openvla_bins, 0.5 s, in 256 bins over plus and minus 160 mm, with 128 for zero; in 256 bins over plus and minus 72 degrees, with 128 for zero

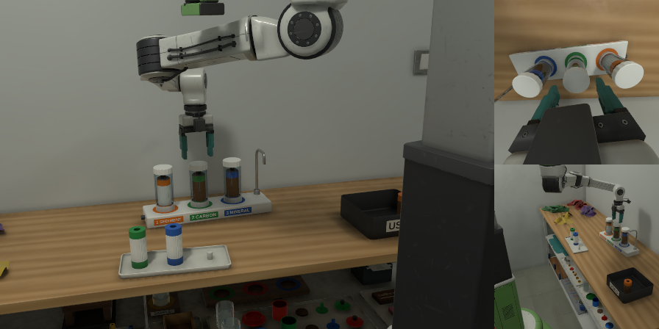R -154 -34 1550, 1 96 28, -92 12 -36, 72. Base. Camera 613, -2 -96 -28

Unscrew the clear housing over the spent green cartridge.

129 151 135 128 134 130 195 128 128 128
